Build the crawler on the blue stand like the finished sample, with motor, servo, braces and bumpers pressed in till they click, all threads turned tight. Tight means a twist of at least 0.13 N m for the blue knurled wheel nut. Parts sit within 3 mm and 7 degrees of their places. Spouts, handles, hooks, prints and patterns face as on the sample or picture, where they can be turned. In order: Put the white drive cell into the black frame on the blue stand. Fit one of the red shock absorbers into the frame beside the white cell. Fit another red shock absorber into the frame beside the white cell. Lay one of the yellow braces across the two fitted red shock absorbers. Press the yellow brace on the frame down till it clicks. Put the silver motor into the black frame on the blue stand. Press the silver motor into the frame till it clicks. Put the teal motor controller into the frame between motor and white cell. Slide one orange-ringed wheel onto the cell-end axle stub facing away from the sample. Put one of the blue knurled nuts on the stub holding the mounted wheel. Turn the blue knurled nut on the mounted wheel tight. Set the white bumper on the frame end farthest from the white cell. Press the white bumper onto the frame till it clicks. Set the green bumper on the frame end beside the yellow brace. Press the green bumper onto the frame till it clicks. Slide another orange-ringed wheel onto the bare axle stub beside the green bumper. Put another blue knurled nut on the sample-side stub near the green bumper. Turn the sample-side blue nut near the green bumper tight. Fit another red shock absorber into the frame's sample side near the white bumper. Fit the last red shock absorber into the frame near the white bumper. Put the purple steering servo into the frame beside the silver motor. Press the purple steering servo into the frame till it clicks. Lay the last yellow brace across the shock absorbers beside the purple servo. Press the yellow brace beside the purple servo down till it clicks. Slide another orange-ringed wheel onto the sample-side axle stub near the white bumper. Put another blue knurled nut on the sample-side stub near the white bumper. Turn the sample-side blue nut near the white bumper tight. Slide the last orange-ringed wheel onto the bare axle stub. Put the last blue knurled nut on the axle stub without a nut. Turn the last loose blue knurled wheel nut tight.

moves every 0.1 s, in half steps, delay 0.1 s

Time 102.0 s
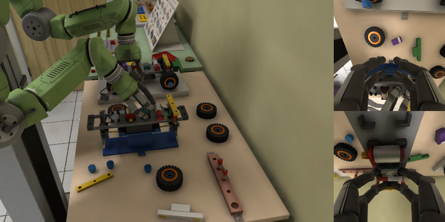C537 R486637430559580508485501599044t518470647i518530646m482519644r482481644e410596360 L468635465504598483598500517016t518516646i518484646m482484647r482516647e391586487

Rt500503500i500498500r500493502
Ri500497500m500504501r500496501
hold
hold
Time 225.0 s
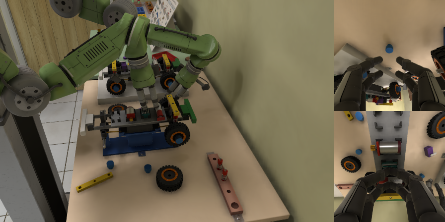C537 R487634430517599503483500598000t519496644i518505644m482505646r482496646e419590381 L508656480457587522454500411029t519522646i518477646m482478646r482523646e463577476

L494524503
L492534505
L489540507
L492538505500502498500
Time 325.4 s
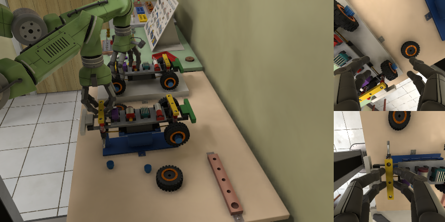C537 R448633427500600500599500515016t519484646i518516646m482517646r482485647e406577363 L460635494499600500453500412088t518552647i518448647m482448647r482552647e395578454

hold
Ri500501500r500499500
Rr500498500
Ri500501500
R498494498496500500500i500501500
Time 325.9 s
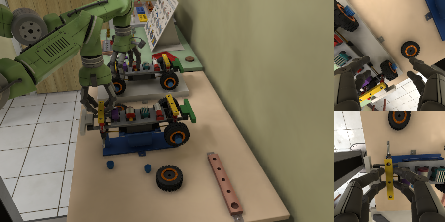C537 R448633427500600500599500515018t519483646i518517646m482517646r482483647e406577363 L460635494499600500453500412088t518552647i518448647m482448647r482552647e395578454

R498486496490500499500t500500501i500500501r500502500
R501480486482498496500t500504501i500496501m500496501r500506500
R502478472472496496500i500495500
R505482468476496496500t500505500i500494500r500506500
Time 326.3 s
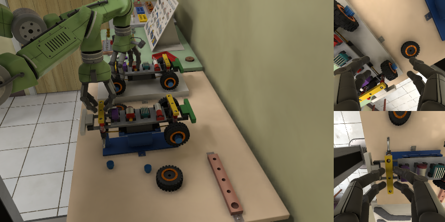C537 R449630423502599487599500517013t519486647i518515647m482515647r482487647e407574366 L460635494499600500453500412088t518552647i518448647m482448647r482552647e395578454

R502490472t500506500i500494500m500494500r500506500
R502498480t500506500i500494500m500494500r500506500
R499502488t500505500i500494500m500494500r500506500
R498508496t500505499i500494499m500494499
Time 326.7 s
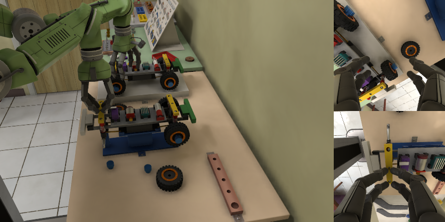C537 R449629419503598483598500518000t519492647i518508647m482509647r482493647e407573365 L460635494499600500453500412088t518552647i518448647m482448647r482552647e395578454

R498514498i500495498m500495498r500505498
R498514500t500514493i500479489m500479489r500521489
R498516498t500516492i500478488m500478488r500523487
R498522498t500512495i500484493m500485493r500516492
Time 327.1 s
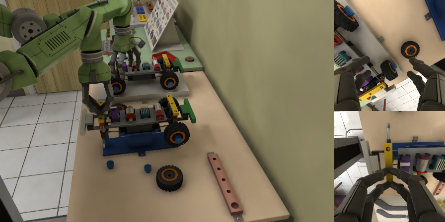C537 R449631420503599483598500518000t519494646i518505646m482506646r482496646e407574365 L460635494500600500453500412088t518552647i518448647m482448647r482552647e395578454

R500526496t500506498i500493497m500492497r500508496
R500528496
Rt500507497i500492497m500491496r500509496
Rt500508497i500491497m500489495r500511495
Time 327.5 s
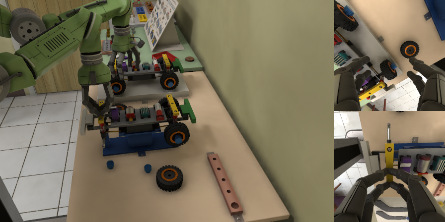C537 R449631420503599484598500518000t518494646i518504645m482507647r482495647e407574365 L460635493500600500453500412088t518552647i518448647m482448647r482552647e395578454

Rt500509497i500489496m500488495r500512494
Rt500510496i500489495m500487494r500513493
R500514496t500507497i500492497m500490495r500510495
R500500498t500499499i500501499m500499498r500500498
R500488498t500492500i500509501m500507500r500491500
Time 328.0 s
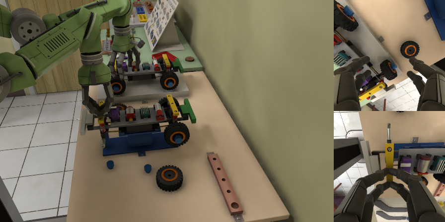C537 R449631420502599483598501518000t518492646i518505645m482507646r482494646e407574365 L460635494499600500453500412088t518552647i518448647m482448647r482552647e395578454

R500478498t500495501i500506502m500503501r500495501
R504470500500494500500t500501500i500499500m500498499r500503499
R508468503502484502500t500517493i500478490m500478489r500523489
R516472505505462507500t500502500i500498500m500497500r500503500
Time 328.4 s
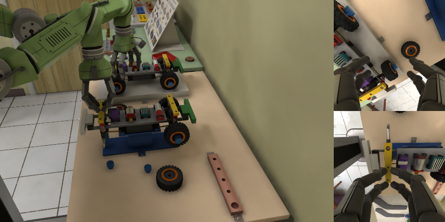C537 R451626420503599483597501523000t518493645i518506645m482507645r482495645e407572366 L461635494499600500453500412088t518552647i518448647m482448647r482552647e395578454

R521482508511438511500t500502501i500498501m500498501r500501501
R521492510513422511500i500499502m500498502
R519496508515416509500t500504500
R518498506515414507500t500510495i500486493m500486493r500515493
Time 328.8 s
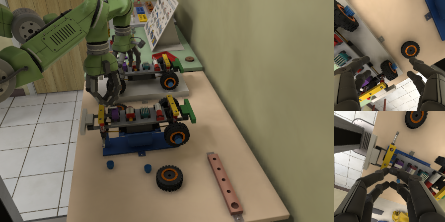C537 R455623423501600493572504569000t518493647i518506647m482507647r482493647e409574366 L461635494499600500453500412088t518552647i518448647m482448647r482552647e395578454

R516500505518414506500t500504498i500493497m500493497r500508497
R514500505518412502500t500504498
R514502505518412498500
R516502505518414496500t500504498i500495497m500494497
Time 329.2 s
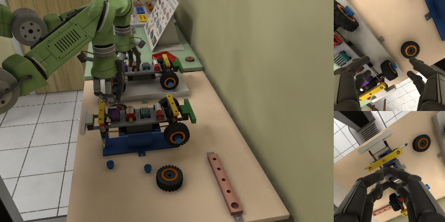C537 R459624425499600506517494598000t518493647i518505647m482506647r482494647e410579364 L460635494499600500453500412088t518552647i518448647m482448647r482552647e395578454

R516502505519414494500r500506497
R518504506519414490500t500503498m500495497
R516504505519412488500i500495498
R514504505519414486500 L497504488
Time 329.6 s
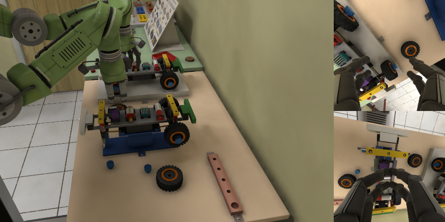C537 R462624427497598519455482587000t518493646i518506646m482507647r482494647e412584363 L461635494499600500453500412088t518552647i518448647m482448647r482552647e395578454

R516504505520416482500 L494510475502500502500
R516506505520416480500t500503499r500505498 L490522455509508511500
R514506505522416478500m500495498 L488536437518516522500
R514508503522418474500 L487550423525524532500
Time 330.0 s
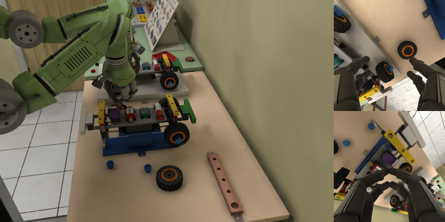C537 R466626429494595531411481541000t518493646i518506646m482507646r482495646e413589361 L459640486492599507448502415088t518552647i518448647m482448647r482552647e393579450

R516510503523420472500i500496498 L485560414529528541500
R518514506520430474500 L485562424527526538500
R515518507516444477500 L487558445520518528500
R510516505509466485500r500504498 L489544469509510515500
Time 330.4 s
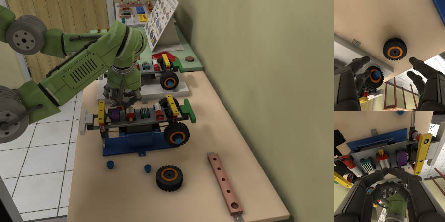C537 R470629430493591542401496490000t518493646i518506646m482507646r482495647e414592360 L455652471470591529433501426088t518552647i518448647m482448647r482552647e399582445

R502514502505484492500m500496498 L491526487501504506500
R498512500502494496500 L492512497
R496512498t500502499
R498510498 L498500498
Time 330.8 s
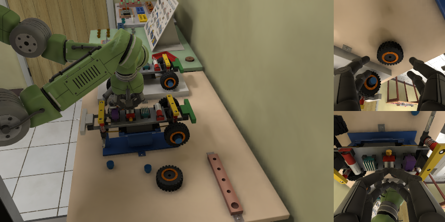C537 R470632431493590543402500482000t518493646i518506646m482507646r482494646e414594360 L454656470467590530432500427088t518552647i518448647m482448647r482552647e399583445

R498512498 L500500498
R500516498
R500522498
R500522498
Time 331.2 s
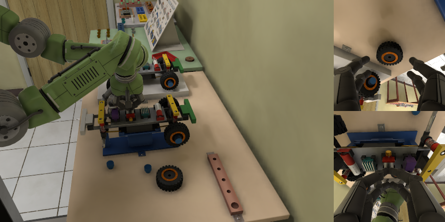C537 R470632431493590544402501483000t518493646i518506645m482507646r482494646e414594360 L454656469468590530432500427088t518552647i518448647m482448647r482552647e400583445

R500522498t500502499i500496500
Rt500505497i500493498m500492496r500508496
Ri500492498
Rt500506498m500491496r500509496
Rm500491497
Ri500491499
L506502503
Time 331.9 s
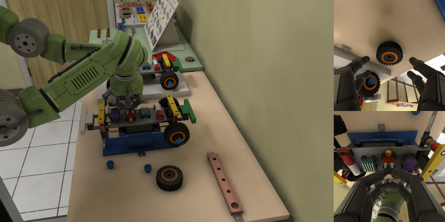C537 R470632431493590543401501483000t518494646i518506644m482507646r482495646e414594360 L454656469468590530432500427088t518552647i518448647m482448647r482552647e400583445

hold
Rm500491496r500510496
Rt500506498i500490498m500490496 L502500500
hold
Rr500510496 L502502500
L500508500
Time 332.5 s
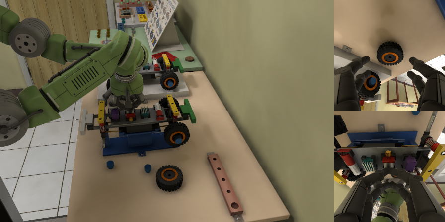C537 R470632431493590543401501483000t518494646i518506645m482506647r482495646e414594360 L454656470468590530432500427088t518552647i518448647m482448647r482552647e400583445

L498516502
L496528504
L495536506
L495540508
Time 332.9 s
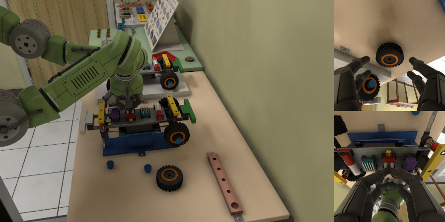C537 R470632431493590543401501483000t518494646i518506645m482506647r482495647e414594360 L453661470467590530432500427088t518552647i518448647m482448647r482552647e400585445

L495538506
L496530504
L500516504t500493500i500504500m500503500r500497500
L502508502t500492500i500509500m500508500r500491500
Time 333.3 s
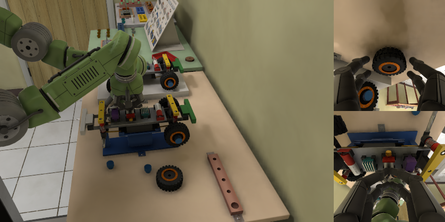C537 R470632431493590543401501483000t518494646i518506645m482506647r482495647e414594360 L452668471467590530432500427088t518552647i518448647m482448647r482552647e400587445

L502504500i500512500m500511500r500489500
Lt500495500i500505500m500510500r500496500
Lt500495500i500505500m500504500r500495500
Lt500498500i500510499m500509499r500489499
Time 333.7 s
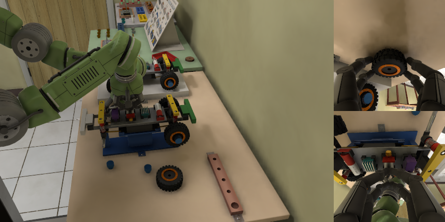C537 R470632431493590543401501483000t518494646i518506645m482506647r482495647e414594360 L452668471468590530432500427072t518544647i518456647m482456647r482545647e400587445

Lt500487499i500527495m500526495r500472495
Lt500475495i500542488m500541488r500458488
Lt500473495i500542488m500542488r500456487
Lm500540489
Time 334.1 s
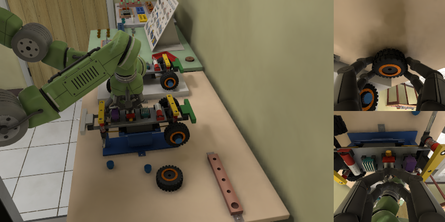C537 R470632431493590543401501483000t518494646i518506645m482506647r482495647e414594360 L452668471468590530432500427067t519543646i518459646m482460646r482543646e400587445

Lt500475495i500539489m500538490r500458488
Lt500477496i500537490m500536491r500460489
Lt499478496i500536491m500534492r500461490
L500504500t499479496i500535491m500533492r500463490
Lt499479497i500534492r500463491
hold
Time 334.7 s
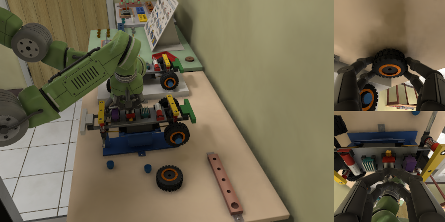C537 R470632431493590543401501483000t518494646i518506645m482506647r482495647e414594360 L452668471468590530432500427068t519543646i518459646m482459646r482543646e400587445

hold
L500490500
L500476500498502500500
L498462498482506496500
L490458495465510491500
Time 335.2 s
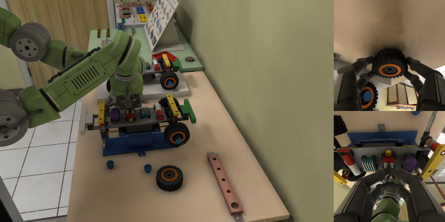C537 R470632431493590543401501483000t518494646i518506645m482506647r482495647e414594360 L452665471469591528431499427068t519543646i518459646m482459646r482543646e397585445

L486462495445516485500i500535491r500462490
L484470497430522478500e459496512
L484478497422526471500e469500513
L483482492423526467500e482500517
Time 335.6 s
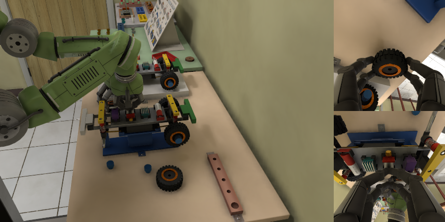C537 R470632431493590543402501483000t518494646i518506645m482506647r482495647e414594360 L449657469483598490421480442068t519543646i518459646m482459646r482543646e388584448

L481486490423524463500
L481488488425522459500
L483490484428520455500
L488492481432518454500
